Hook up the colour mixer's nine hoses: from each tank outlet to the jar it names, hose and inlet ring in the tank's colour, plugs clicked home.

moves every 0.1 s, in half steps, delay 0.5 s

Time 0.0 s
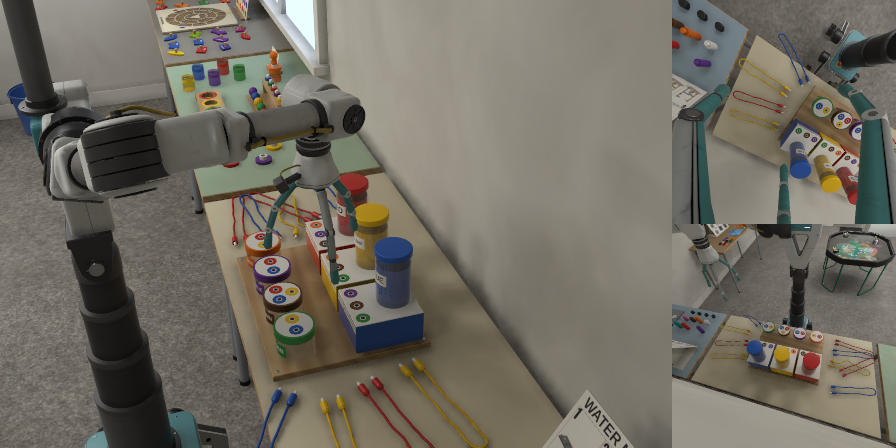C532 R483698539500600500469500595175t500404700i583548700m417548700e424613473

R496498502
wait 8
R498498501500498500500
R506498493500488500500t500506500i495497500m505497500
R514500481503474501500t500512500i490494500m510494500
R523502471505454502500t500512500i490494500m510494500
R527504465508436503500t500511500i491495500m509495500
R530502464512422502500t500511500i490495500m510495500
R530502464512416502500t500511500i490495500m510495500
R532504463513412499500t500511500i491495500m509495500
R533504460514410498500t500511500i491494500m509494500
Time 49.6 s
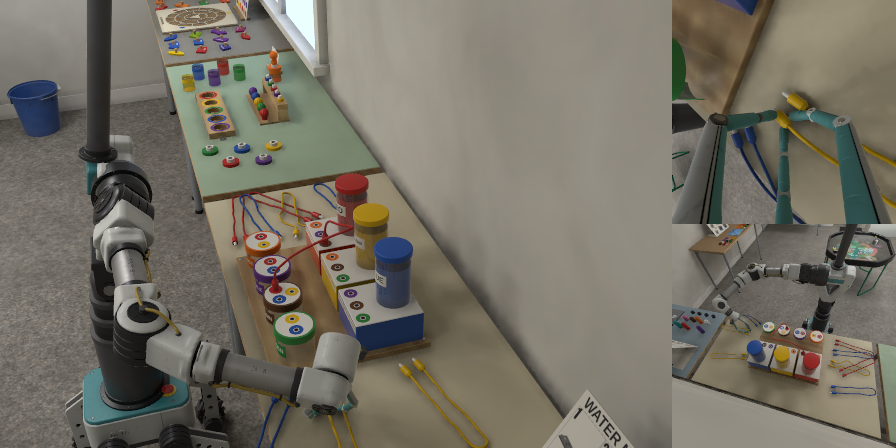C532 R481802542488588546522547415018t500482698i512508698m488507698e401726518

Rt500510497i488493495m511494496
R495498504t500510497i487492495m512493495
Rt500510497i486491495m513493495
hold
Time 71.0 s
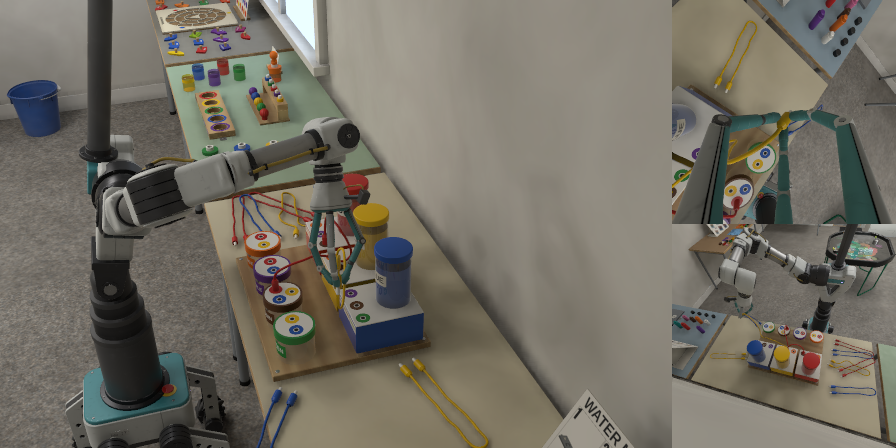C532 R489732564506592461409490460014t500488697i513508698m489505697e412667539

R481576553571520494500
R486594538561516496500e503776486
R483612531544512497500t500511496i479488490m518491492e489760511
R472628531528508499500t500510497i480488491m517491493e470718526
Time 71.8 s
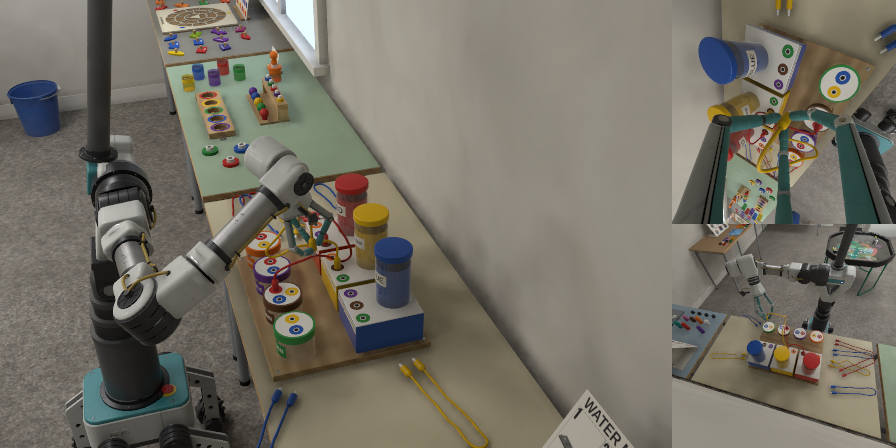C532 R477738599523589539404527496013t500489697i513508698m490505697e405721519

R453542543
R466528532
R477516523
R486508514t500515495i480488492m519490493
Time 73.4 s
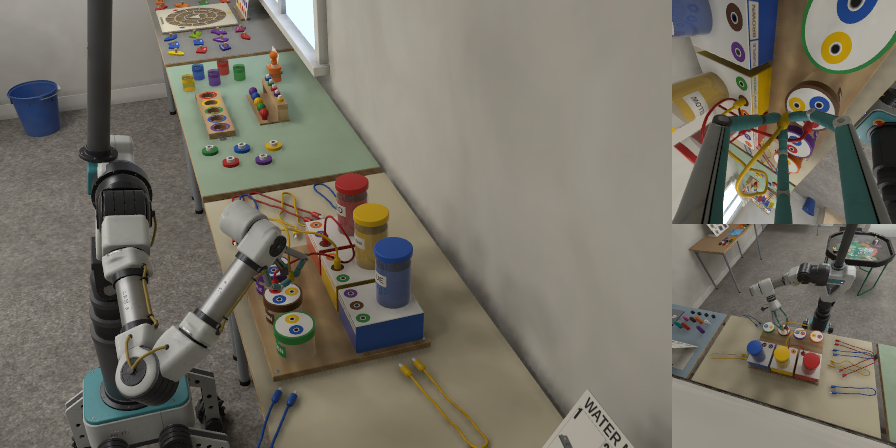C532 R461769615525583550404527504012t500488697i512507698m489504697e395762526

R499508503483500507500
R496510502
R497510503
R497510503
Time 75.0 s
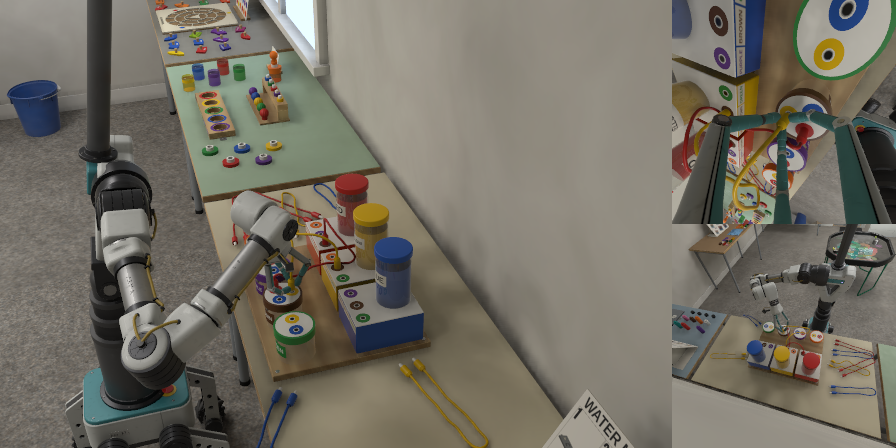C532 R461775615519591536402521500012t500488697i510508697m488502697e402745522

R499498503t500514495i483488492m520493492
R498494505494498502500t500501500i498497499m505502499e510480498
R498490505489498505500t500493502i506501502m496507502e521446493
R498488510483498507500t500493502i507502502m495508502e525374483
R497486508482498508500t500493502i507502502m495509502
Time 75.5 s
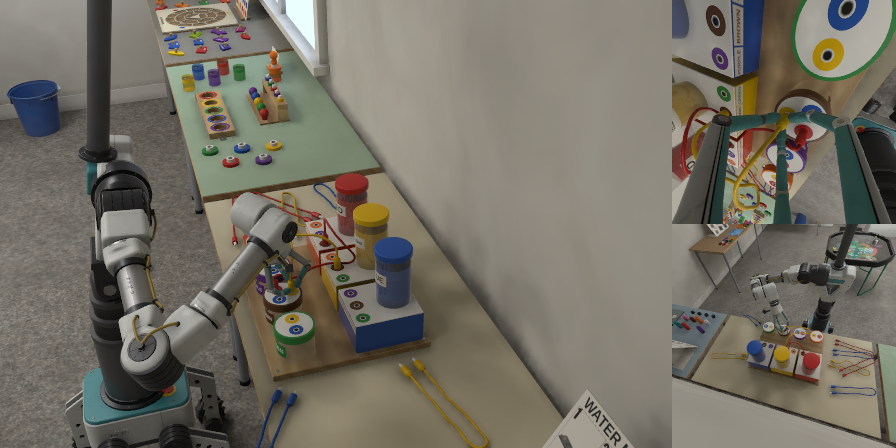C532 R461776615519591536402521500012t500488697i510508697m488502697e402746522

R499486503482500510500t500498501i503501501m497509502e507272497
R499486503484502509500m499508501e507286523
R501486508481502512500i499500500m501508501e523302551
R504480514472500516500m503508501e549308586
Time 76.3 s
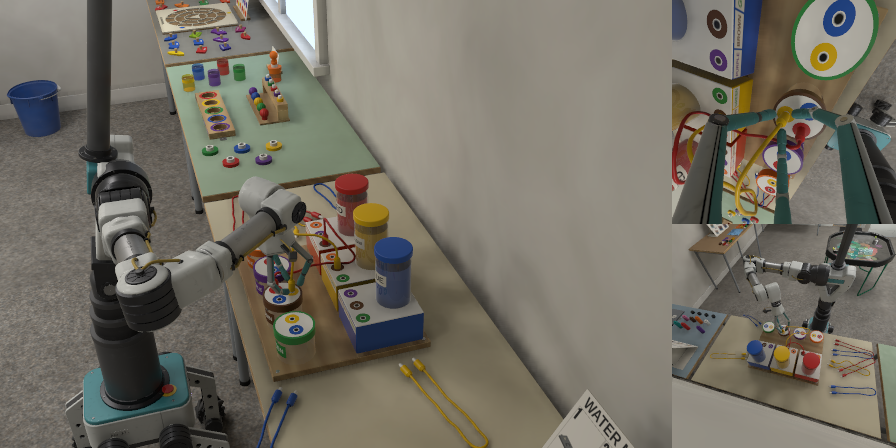C532 R461774614513596523401514498029t500480700i518510700m480508700e406704521

Rt500500501i500500501m501501500
Rt500505499i494497499m507498499
Rt500515494i482490492m518491492
Rt500501501i501500501m499502502
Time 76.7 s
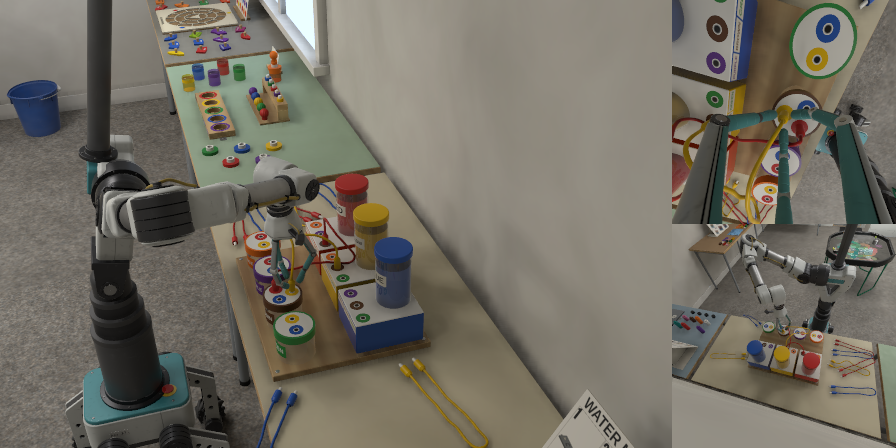C532 R461771615503600505400503497024t500482699i515509699m483509700e415672538

Rt500497501i502501501m497503502
Rt500503500i495497499m504499500
R498500501t500505498i493495498m507498498
R498504501
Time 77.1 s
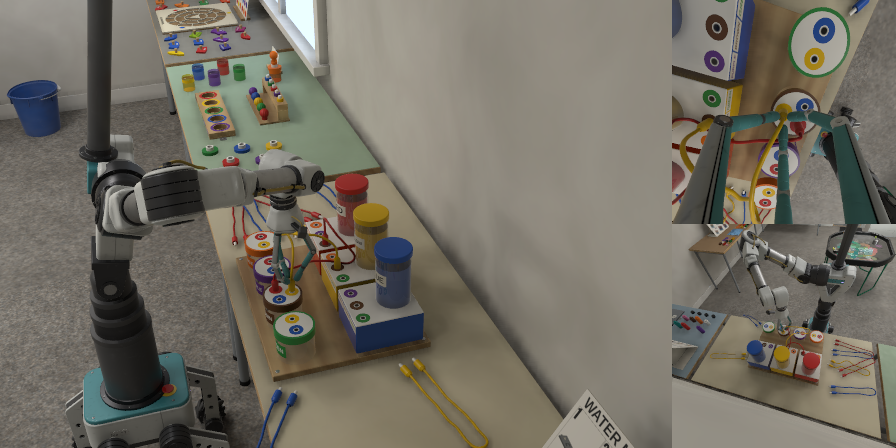C532 R461771615501600500400501496011t500487699i510506698m489505698e418669542

R498508501t500505499
R497516499i494496498
R497524497
R497530497m506498499
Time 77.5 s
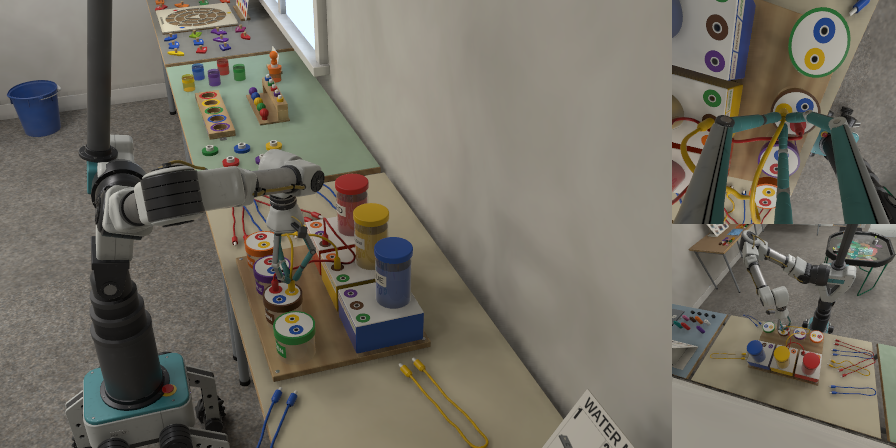C532 R461771615501600500400501496006t500489699i507505698m492503698e418669542

R496532495
R496532495m506498499
R498526494
R498528494
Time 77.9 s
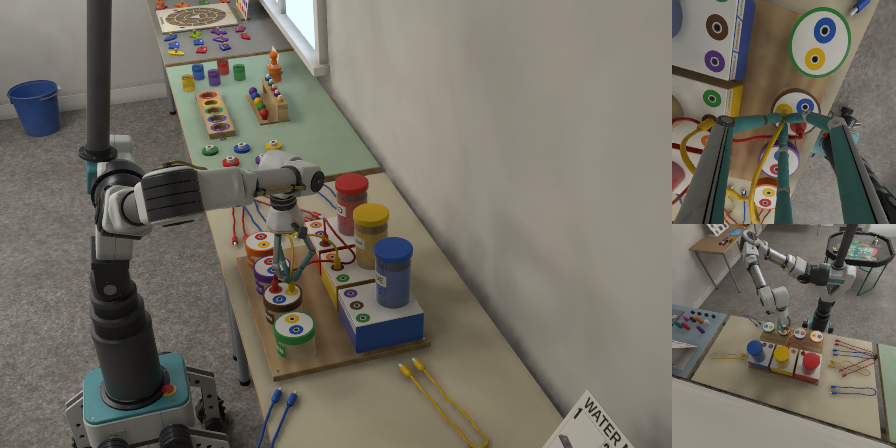C532 R461771615501600500400501496004t500490698i507504698m493502698e418669542

hold
hold
hold
R497510499
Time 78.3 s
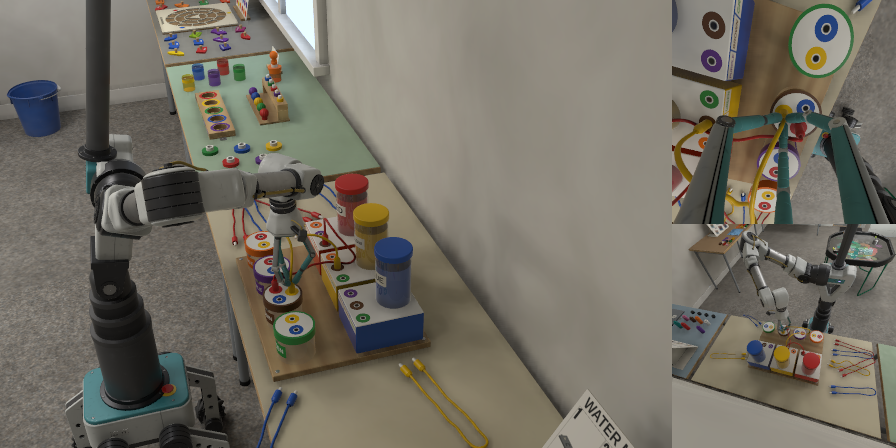C532 R461773615501600500400501496005t500490698i507505698m493503697e419670542

R498496501
R496486502t500503499i496496499m505499499
R497480503t500498500i502499500m499502500
R497478503t500490501i510504501m491507501
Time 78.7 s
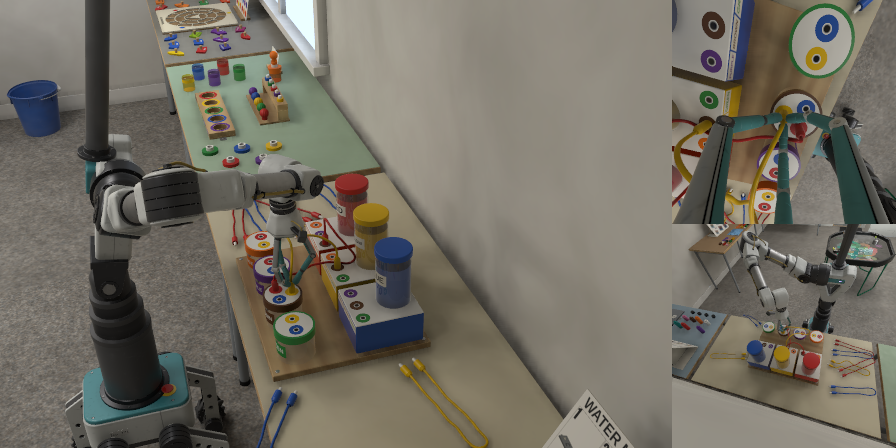C532 R461773615502600501400502496006t500490698i507506698m492503698e419670542

R497474503t500495501i506503501m495505501
R496460502t500493501i509505501m491507502
R496442502t500491500i509505500m488509501
R496412502t500485500i513508500m481512500
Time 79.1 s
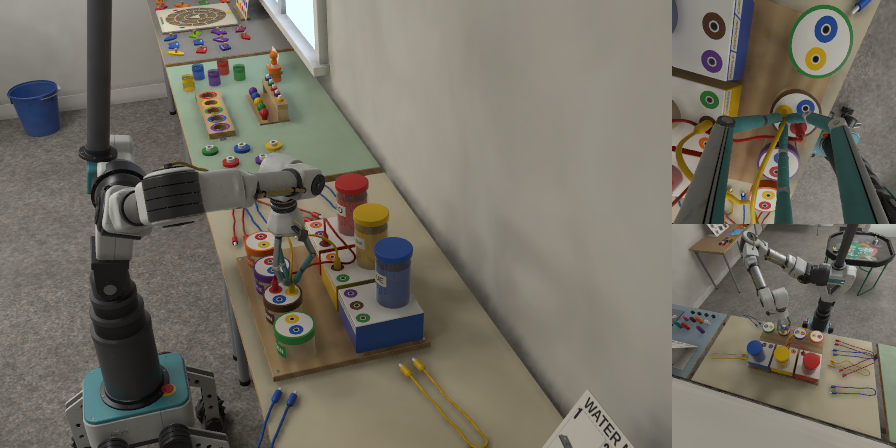C532 R461772615501600500400501496005t500490698i507505699m492503698e419670542

R497386503m484510500
R497364503m495503500
R497352503i502501500m503498500
R497348503e470466512
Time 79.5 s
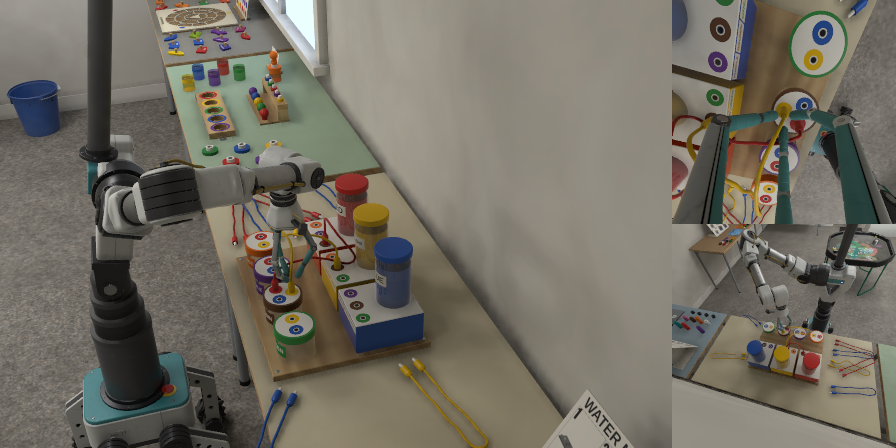C532 R461767615501600500400501496023t500482699i516509699m484509699e417668542

R494350500498504501500t500502500i498498500m501499500e470468512
R481376480503518501500t500508500i493496500m505497500
R467412457504538500500t500511500i491495500m509494500
R457464433511562500500t500505500i496498500m510494500
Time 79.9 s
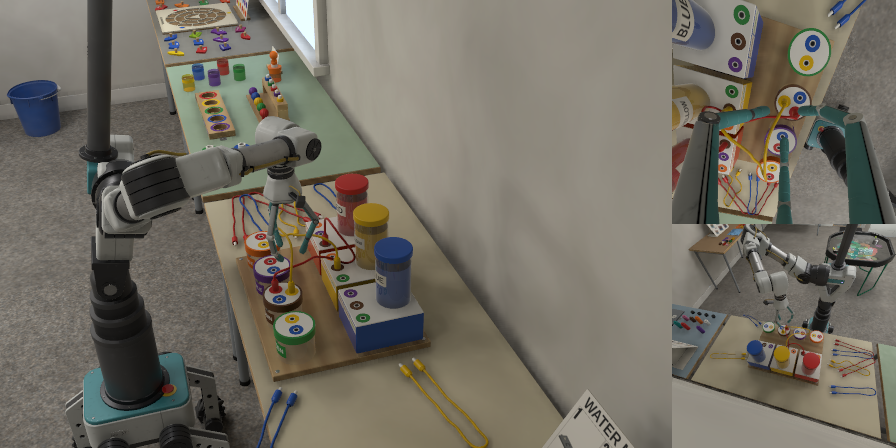C532 R461748615501600500400501496053t500469699i527516699m469519700e412664542

R455504423513580499500t500504500i496498500m504497500
R459536422513590501500m502499499
R462546425514592503500t500509498i489494497m509495497
R467548431513586505500t500502499i497498499m504498499
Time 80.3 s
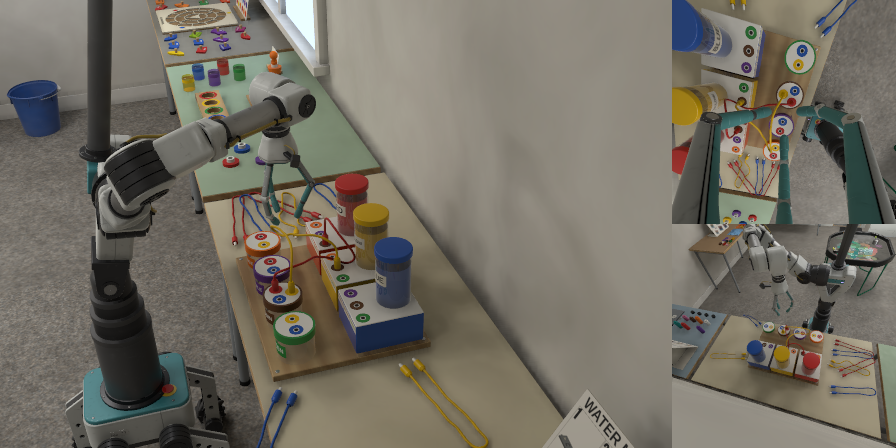C532 R460724614501600501400501502043t500474699i523513699m474516700e405658544

R475546439513576505500t500499501i502501501m500500501
R478548442512570508500i505503502e444576458
R479554439512572508500t500498501e414540475
R479558433513578510500e387508489
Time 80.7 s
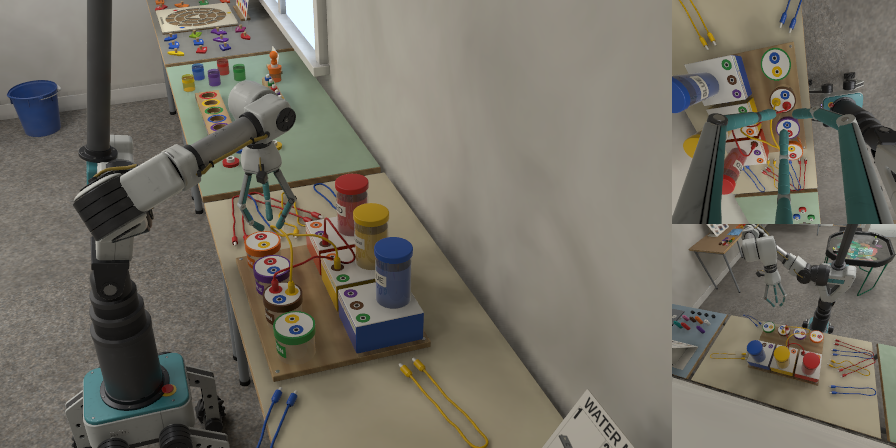C532 R453725601503600508411499546029t500480699i518511699m481511699e394668531

R480566426515584511500
R486574419519588514500
R491580417520590516500
R495582415520592518500
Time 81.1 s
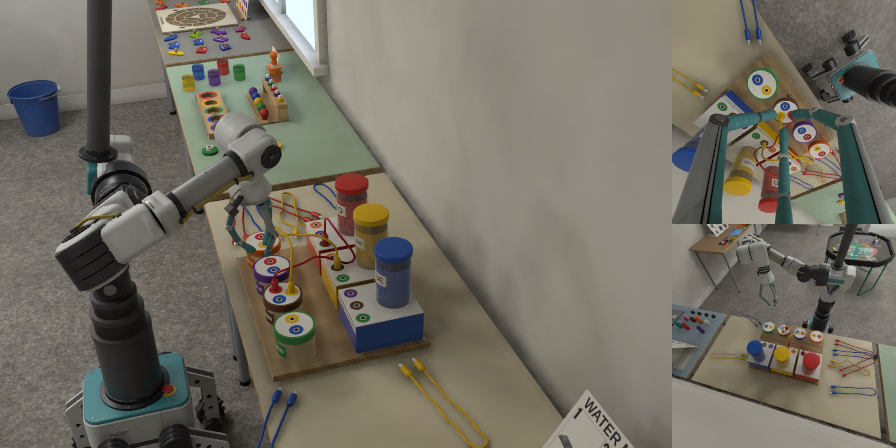C532 R449733590505599515441491580027t500480700i517510700m483510699e385685521

R498584418519592520500
R504586420520590522500e465494510
R509586427521590524500e486498504
R514586429522590526500e502502499
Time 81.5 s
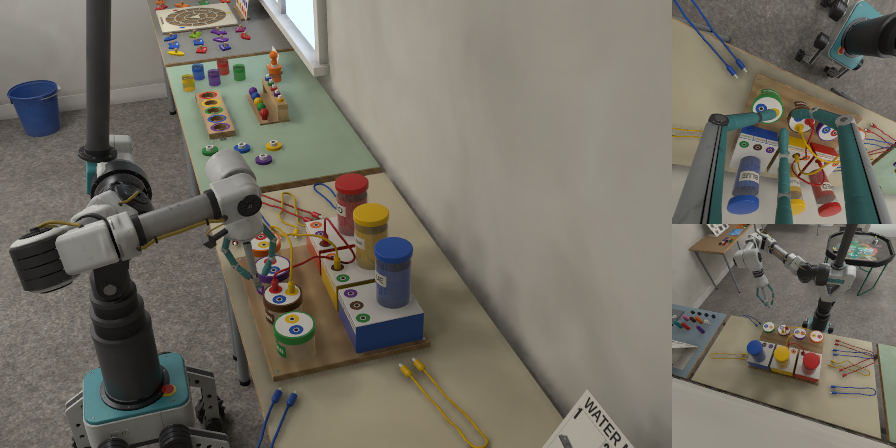C532 R447745578507597522488479597027t500480700i517510700m483510699e366686520

R518586434522588528500e517504495
R521588437522586528500e528510490
R527592439522580526500e542516487
R529594445519570525500e549526482
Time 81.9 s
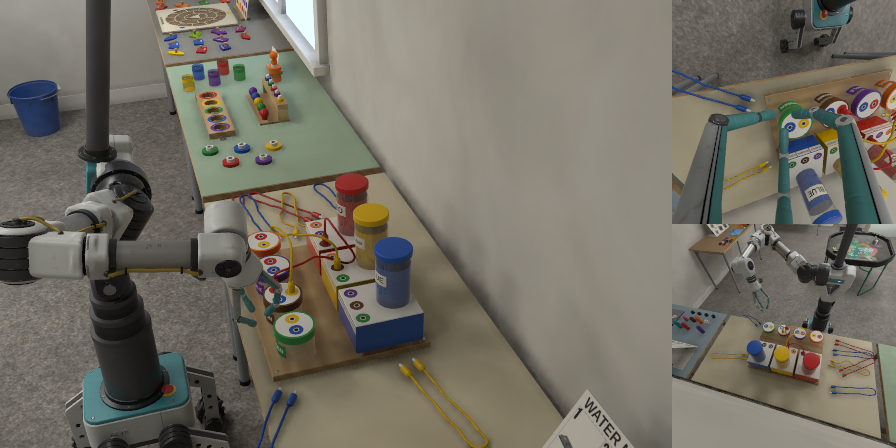C532 R447760564509595530542469585027t500480700i517510700m483510699e354683522

R526590454514550518500e551534481
R524578468507532512500e547536483
R516558480502516506500
R508540492
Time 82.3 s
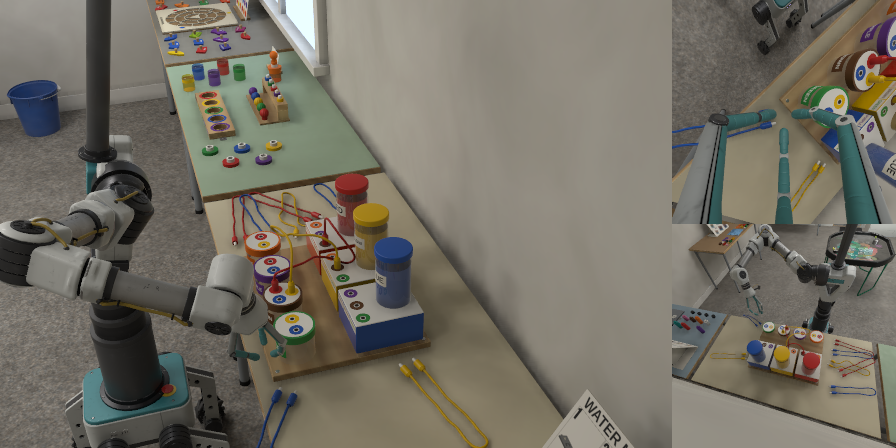C532 R451775553511592538583470547027t500480700i517510700m483510699e355683522

R501524497
R498512501
hold
hold
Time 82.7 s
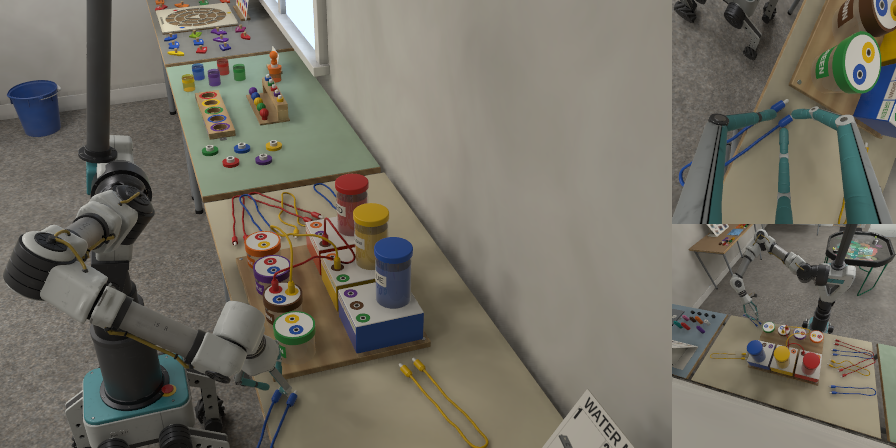C532 R456790546513590542596478519027t500480700i517510700m483510699e363688519

hold
hold
hold
R500498500
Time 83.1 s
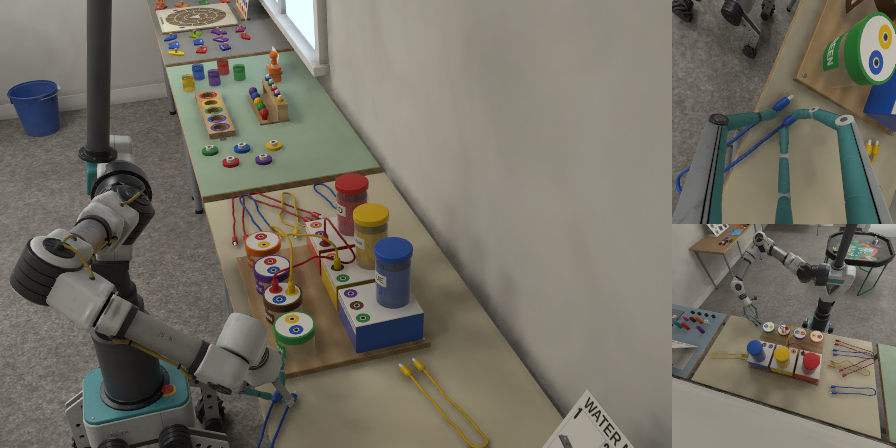C532 R457795545513590542596478517027t500480700i517510700m483510699e365690518

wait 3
R485510515
R475522528
R475532528
R485532517
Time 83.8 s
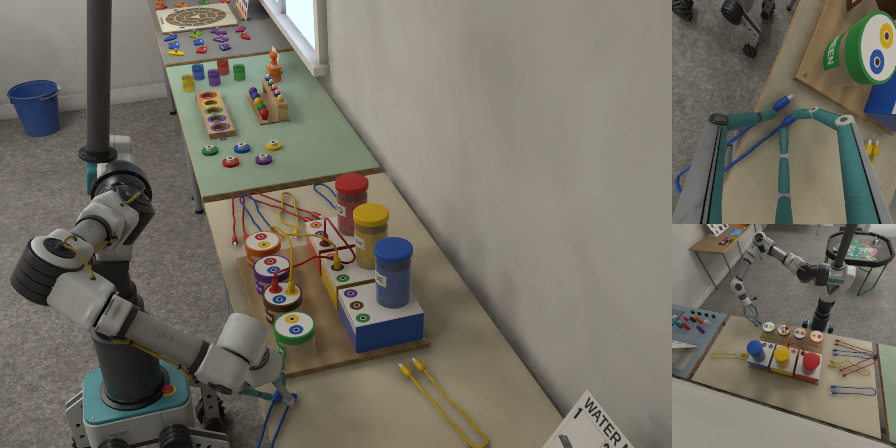C532 R457795545513590542596478517027t500480700i517510700m483510699e366690518

R494526507
R499520503
R500510504
R500506506
R502504510
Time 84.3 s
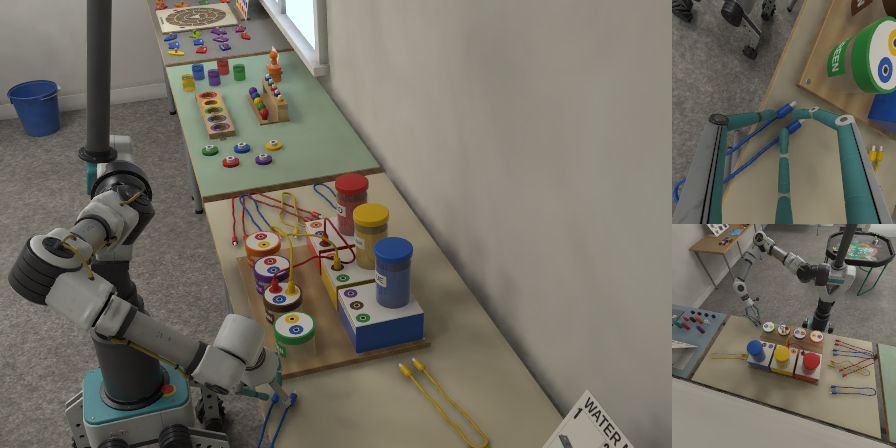C532 R454798548513590542596478517027t500480700i517510700m483510699e365690518

R502504514500500500500t500502500m501499500
R502504514504500498500t500506498i492496498m507496498
R501504513509500496500t500507498i490494497m509495497
R501504508516500496500t500506498i490494497m508495497
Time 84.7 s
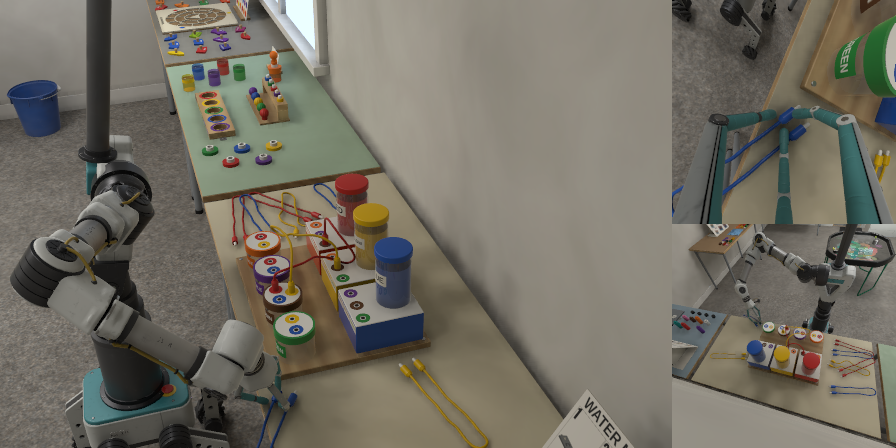C532 R454802548513590542596478517028t500480700i518511699m483510699e366691518

R500504504519500494500
R500504504521500493500t500504499m505497499
R498502505518500492500t500505498i492496498m507497498
R498500505t500506498i492495498m508496498
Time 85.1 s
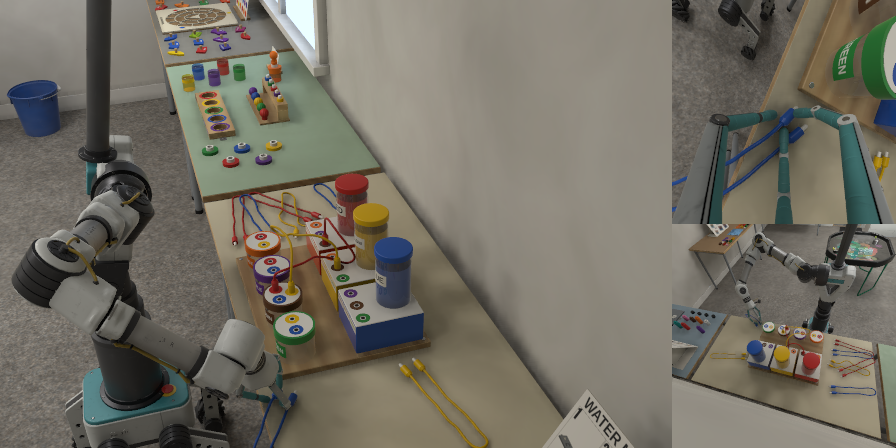C532 R454802550514589543596477517025t500482699i519511699m485509699e367691518

Rt500507498i490494497m509495497e500520496
Rt500508498i489493496m510494496
Rt500505499i492495498m507496498
hold
